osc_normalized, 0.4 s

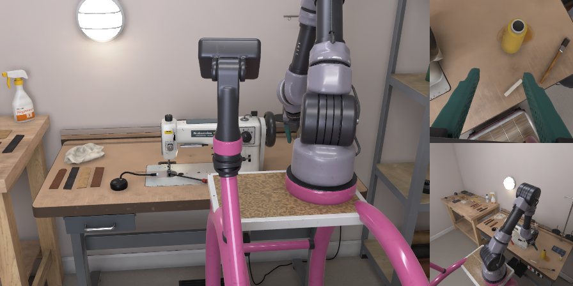R 673 -166 176, 38 -24 -89, -53 -85 0, 56. Camera -789 278 822, 91 -9 -40, -10 -100 0

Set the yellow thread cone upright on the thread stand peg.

[0.126, -0.256, -0.148, -0.005, -0.002, 0.058, -0.40]
